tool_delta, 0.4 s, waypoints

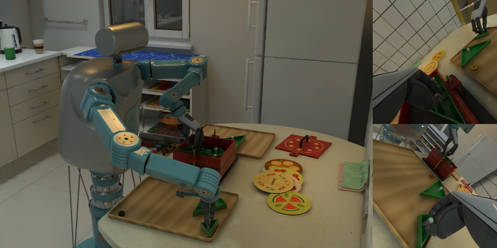R 70 802 1235, 0 100 0, 24 0 97, 21, tips 15 29 124, 24 65 126, 7 65 125. L 25 717 1663, 4 100 -6, -92 6 39, 4, tips 15 -37 124, 24 -54 126, 6 -57 125. Base. Camera 1614, 0 35 94, 100 1 0

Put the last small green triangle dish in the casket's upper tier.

R500500503501500500501t500500500i500500500m500500500 L501501502499499500496t501490498i498507498m500504499 B500500500
